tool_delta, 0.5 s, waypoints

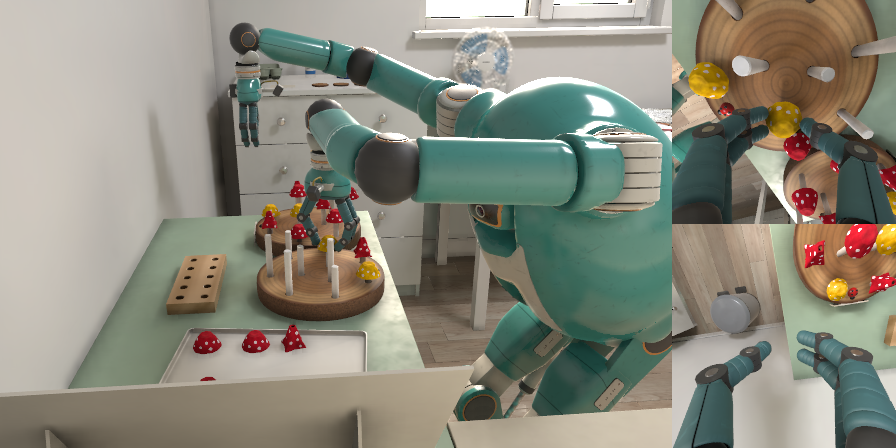R -210 325 1395, 1 100 0, -3 0 -100, 28, tips 0 -23 146, 12 22 146, -12 22 146. L -21 440 1024, 0 100 -1, -93 0 38, 35, tips 0 27 145, 12 -25 147, -12 -25 146. Base. Camera 528, -1 37 93, 100 1 0

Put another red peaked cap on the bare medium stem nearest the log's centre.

R500500499500500500501t500499500i500500500m500500500 L500500492501499501508t500503500i500496500m500496500 B500500500
